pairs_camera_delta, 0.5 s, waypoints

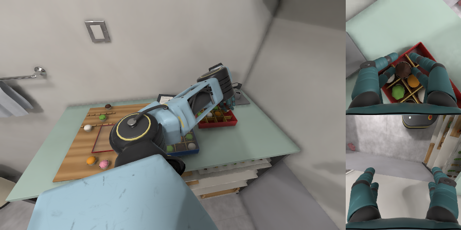R 475 312 130, 0 72 70, -35 -65 67, 112, tips 19 -66 131, 19 66 131, -19 66 131, -19 -66 131. L 329 -48 733, 47 79 39, -50 61 -61, 21, tips 19 19 129, 19 -18 129, -19 -25 131, -19 25 131. Base. Head 70 44. Camera 559, 0 -72 -70

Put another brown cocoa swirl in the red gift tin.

R: position x=+0 y=+0 z=+0 rotation rx=+0.0 ry=+0.0 rz=+0.0 | L: position x=+9 y=+23 z=+18 grip=-1 index index_x=+0 index_y=+0 index_z=+0 middle middle_x=+0 middle_y=+8 middle_z=-2 ring ring_x=+0 ring_y=-8 ring_z=-2 | base forward=+0 left=+0 turn_left=+0.0 | head pan=-0.1 tilt=+0.0
